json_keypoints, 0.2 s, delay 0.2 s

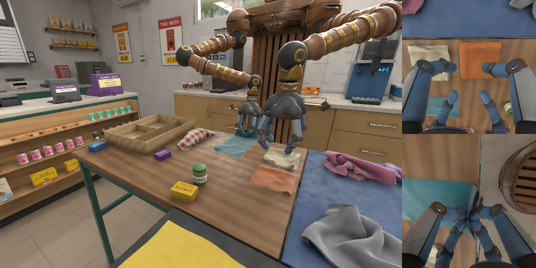R 444 3 23, 24 0 -97, -69 71 -17, 8, tips 0 -15 174, 12 0 173, 2 12 173, -13 -1 173. L 740 228 128, 0 0 -100, 71 71 0, 80, tips 0 49 179, 49 0 179, 0 -50 179, -49 0 179. Base. Camera 1377 333 391, -77 -53 -36, -56 83 -2
{"right": {"points": [415.1, 2.7, 139.2, 454.0, -6.6, 25.2, 434.8, 13.1, 20.4], "thumb": [0.0, -15.5, 173.7], "index": [12.0, 0.1, 172.5], "middle": [1.6, 12.1, 173.0], "ring": [-12.8, -1.5, 172.9]}, "left": {"points": [740.6, 228.8, 248.3, 775.6, 263.7, 128.1, 705.1, 193.3, 128.4], "thumb": [0.0, 49.3, 179.0], "index": [49.2, 0.1, 179.1], "middle": [-0.4, -50.0, 179.3], "ring": [-49.2, -0.2, 179.1]}, "base": [0.0, 0.0, 0.000]}

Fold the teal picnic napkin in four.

{"right": {"points": [415.1, 2.7, 139.2, 453.3, -5.8, 25.0, 435.6, 12.3, 20.6], "thumb": [0.0, -17.2, 176.3], "index": [14.1, 0.0, 174.9], "middle": [0.2, 13.8, 175.0], "ring": [-14.2, 0.0, 174.9]}, "left": {"points": [740.5, 228.7, 248.3, 775.7, 263.8, 128.2, 705.0, 193.2, 128.4], "thumb": [0.0, 49.4, 179.0], "index": [48.5, 0.1, 179.0], "middle": [-0.4, -50.1, 179.3], "ring": [-48.5, -0.2, 179.0]}}
